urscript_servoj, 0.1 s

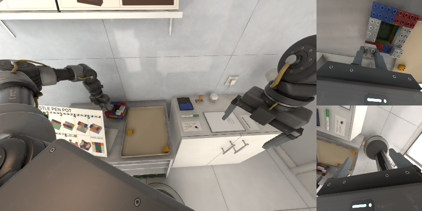R joints 135 24 -102 128 -68 36 -133, 381 -145 404, 0 0 -100, -51 -86 0, 110. L joints 99 69 -123 84 -66 6 -60, 447 595 108, 0 0 -100, 25 -97 0, 30. Torso joints 751. Base. Camera 124 31 687, 63 27 -73, 39 -92 0
servoj([2.3621, 0.4204, -1.7888, 2.2387, -1.1902, 0.6341, -2.3202]) # right
rq_move(0) # right
servoj([1.7338, 1.2054, -2.1506, 1.4684, -1.1514, 0.0983, -1.0519]) # left
rq_move(184) # left
set_torso([0.751])
set_base([0.000, 0.000, 0.0000])

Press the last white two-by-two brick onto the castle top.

servoj([2.3619, 0.4207, -1.7892, 2.2383, -1.1903, 0.6339, -2.3210]) # right
servoj([1.6999, 1.2023, -2.1490, 1.4564, -1.1169, 0.1004, -1.0487]) # left
rq_move(210) # left
